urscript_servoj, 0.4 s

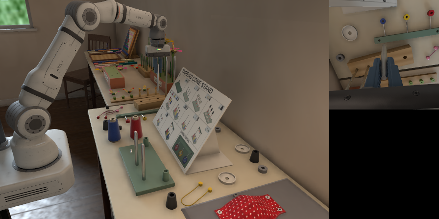R joints -22 32 71 0 76 120, 633 230 229, 1 0 -100, -99 15 0, 11. Torso joints 393. Base. Camera 159 -901 576, 38 83 -41, 91 -41 1
servoj([-0.3822, 0.5672, 1.2341, 0.0019, 1.3338, 2.0994])
rq_move(230)
set_torso([0.393])
set_base([0.000, 0.000, 0.0000])

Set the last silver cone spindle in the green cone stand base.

servoj([-0.2721, 0.3752, 1.5238, 0.0006, 1.2390, 1.3580])
rq_move(240)
set_base([0.000, 0.000, -0.0003])
